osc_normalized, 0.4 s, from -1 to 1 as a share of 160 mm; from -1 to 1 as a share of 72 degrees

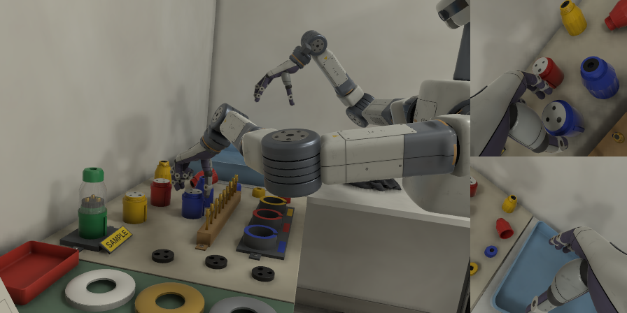R 501 -391 1085, 0 0 -100, 100 0 0, 96, tips 15 -12 123, 21 106 124, 4 106 125, -13 107 122, -28 104 102. L 655 -24 855, 0 0 -100, -94 34 0, 72, tips 15 -2 125, 24 -90 125, 6 -90 125, -10 -40 66, -22 -39 59. Camera 374 938 1171, 17 -96 -21, -98 -20 9

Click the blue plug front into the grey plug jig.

[0.000, 0.000, 0.000, 0.000, 0.000, 0.000, -1.00, 0.000, 0.000, 0.000, 0.000, 0.000, 0.000, 0.000, 0.000, 0.000, 0.000, 0.000, 0.000, 0.000, 0.000, 0.000, 0.000, 0.000, -0.094, 0.000, 0.000, 0.000, 0.02, 0.004, -0.070, 0.002, -0.003, 0.047, 0.000, 0.000, 0.045, -0.003, 0.000, -0.003, -0.006, 0.003, -0.004, -0.010]
